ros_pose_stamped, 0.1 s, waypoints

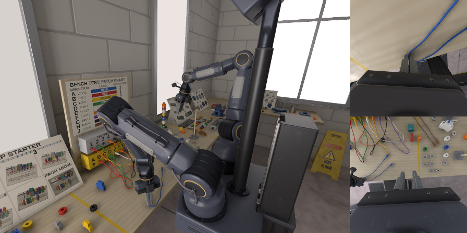R 426 -304 363, 26 0 -97, 0 -100 0, 21. L 338 115 15, -18 10 -98, -50 -87 0, 3. Base. Camera -77 628 679, 47 -82 -32, -86 -50 4
right_pose: {position: {x: 0.4258, y: -0.3043, z: 0.3626}, orientation: {x: -0.992, y: 0.000, z: -0.129, w: 0.001}}
right_gripper: {position: 0.0206}
left_pose: {position: {x: 0.3380, y: 0.1146, z: 0.0150}, orientation: {x: -0.961, y: 0.257, z: 0.099, w: 0.025}}
left_gripper: {position: 0.0026}
base: {forward: 0.0000, left: 0.0000, turn_left: 0.000}

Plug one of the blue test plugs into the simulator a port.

right_pose: {position: {x: 0.4254, y: -0.3049, z: 0.3626}, orientation: {x: -0.991, y: 0.000, z: -0.133, w: 0.001}}
left_pose: {position: {x: 0.3385, y: 0.1147, z: 0.0153}, orientation: {x: -0.961, y: 0.257, z: 0.099, w: 0.024}}
left_gripper: {position: 0.0196}
base: {forward: 0.0002, left: 0.0000, turn_left: 0.000}
